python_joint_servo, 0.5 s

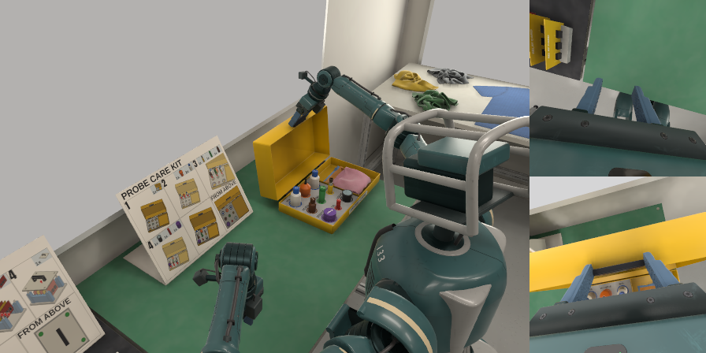R joints 106 46 -86 42 87 -78 -5, 660 -484 1077, 51 -2 -86, 1 -100 2, 80. L joints 121 72 -106 132 106 -94 64, 323 271 972, 1 0 -100, 9 -100 0, 49. Torso joints 322. Base. Camera -57 705 1753, 49 -67 -56, -81 -59 0
right.servo_j([1.851, 0.804, -1.506, 0.733, 1.525, -1.354, -0.087])
right.gripper.move(0.080)
left.servo_j([2.117, 1.257, -1.845, 2.301, 1.847, -1.640, 1.118])
left.gripper.move(0.049)
torso.move(0.322)
base.move(0.000, 0.000, 0.000)

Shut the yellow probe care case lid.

right.servo_j([1.862, 0.869, -1.501, 0.844, 1.520, -1.396, -0.044])
right.gripper.move(0.078)
left.servo_j([2.117, 1.258, -1.845, 2.301, 1.846, -1.640, 1.117])
